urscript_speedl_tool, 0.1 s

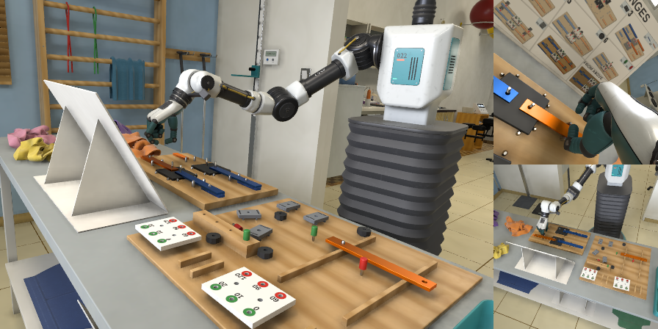R -245 226 1081, -5 100 3, -76 -2 -65, 10, tips 17 29 107, 18 65 108, 6 43 74, -10 40 66, -22 39 59. Base. Camera 315, 2 24 97, 100 -7 0

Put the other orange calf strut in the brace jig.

speedl(in_tool([-0.015, 0.000, 0.008, 0.00, 0.00, 0.00]), a=5)
rq_move(223)
set_thumb([0.000, 0.000, 0.000])
set_index([0.002, -0.017, -0.014])
set_middle([-0.001, 0.000, -0.018])
set_ring([0.000, 0.000, 0.000])
set_little([0.000, 0.000, 0.000])
set_base([0.000, 0.039, 0.11])
